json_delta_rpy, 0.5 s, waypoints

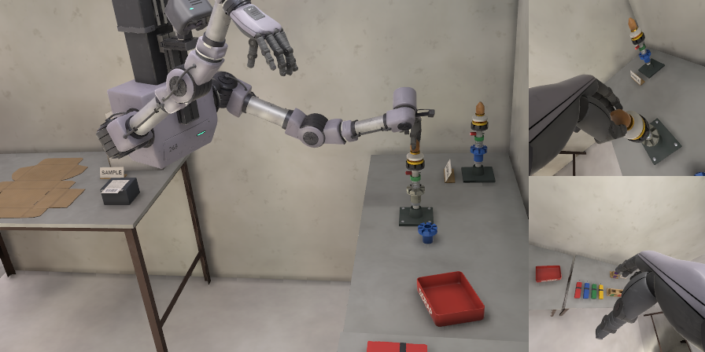R 608 -156 1542, 0 0 -100, 100 0 0, 96, tips 15 -12 123, 26 105 124, 5 106 125, -16 106 122, -40 102 103. L 572 578 1039, 1 0 -100, 36 -93 0, 24, tips 13 -26 124, 22 -66 124, 5 -65 125, -12 -43 56, -28 -40 52. Base. Camera 1471 -1135 1912, -62 65 -44, 76 64 -13

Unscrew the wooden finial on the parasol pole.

{"right": {"position": {"x": -0.1, "y": 0.4, "z": -0.1}, "rotation": {"roll": 0.1, "pitch": 0.0, "yaw": 0.0}}, "left": {"position": {"x": -0.7, "y": 0.6, "z": 0.0}, "rotation": {"roll": -0.1, "pitch": 0.5, "yaw": 12.1}, "grip": 0.31, "thumb": {"thumb_x": 1.2, "thumb_y": 3.5, "thumb_z": -0.3}, "index": {"index_x": 0.1, "index_y": -3.8, "index_z": 0.5}, "middle": {"middle_x": 0.0, "middle_y": -3.7, "middle_z": -0.3}, "ring": {"ring_x": 0.2, "ring_y": 0.4, "ring_z": 0.2}, "little": {"little_x": 0.2, "little_y": -0.1, "little_z": -0.1}}, "base": {"forward": 0.0, "left": 0.2, "turn_left": 0.0}}
